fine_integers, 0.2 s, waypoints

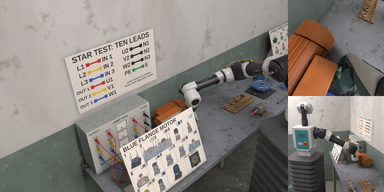R 344 -511 49, 59 -5 -80, -76 -35 -54, 0, tips 18 36 106, 19 55 108, 7 45 62, -10 43 56, -22 42 51. Base. Camera 763 639 1004, -15 -84 -52, -97 24 -9
34401,-51136,4913,-22130,15678,-7689,0,1788,3645,10570,1886,5507,10821,666,4520,6220,-1007,4319,5552,-2182,4162,5056,0,0,0

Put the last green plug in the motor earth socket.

34330,-51010,4920,-22105,15686,-7672,0,1840,3545,10572,1902,5559,10825,667,4447,6282,-1021,4349,5537,-2106,4080,5127,-9,16,0
